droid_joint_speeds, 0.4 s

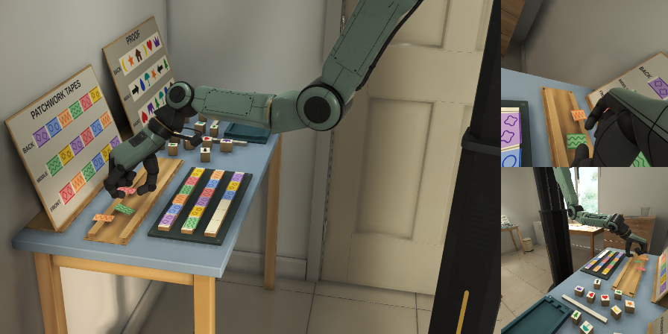R joints -2 17 71 36 -62 -69, 653 141 842, 14 3 -99, 50 86 10, 15, tips 22 32 129, 23 80 130, 8 52 90, -13 49 80. Torso joints 772. Base. Camera -183 1212 1565, 40 -81 -43, -89 -45 3

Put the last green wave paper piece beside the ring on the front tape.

[0.01, 0.51, -0.86, 0.20, -0.32, -1.17, 0.87, 0.000, 0.000, 0.000, 0.000, 0.000, 0.000, 0.000, 0.000, 0.000, 0.000, 0.000, 0.000, 0.000, 0.000, 0.000, 0.000]
